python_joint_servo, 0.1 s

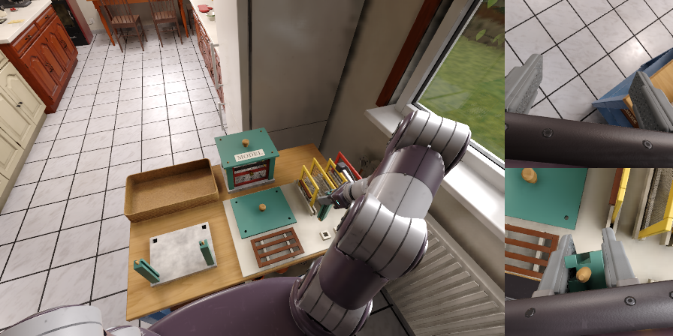R joints 54 21 34 107 77 33 32, 363 -405 1004, 51 20 -84, 38 -93 1, 30. L joints 103 -7 55 135 125 45 -4, 132 437 1031, 47 49 -73, 72 -69 0, 94. Torso joints 806. Base. Camera 15 -23 1679, 63 -19 -75, -29 -96 0
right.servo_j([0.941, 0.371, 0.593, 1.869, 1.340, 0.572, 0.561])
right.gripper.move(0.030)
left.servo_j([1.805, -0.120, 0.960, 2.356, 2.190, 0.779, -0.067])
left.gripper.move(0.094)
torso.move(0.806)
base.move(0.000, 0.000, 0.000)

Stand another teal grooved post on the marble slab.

right.servo_j([0.819, 0.336, 0.625, 1.912, 1.388, 0.575, 0.496])
right.gripper.move(0.010)
left.servo_j([1.806, -0.120, 0.958, 2.357, 2.189, 0.779, -0.065])
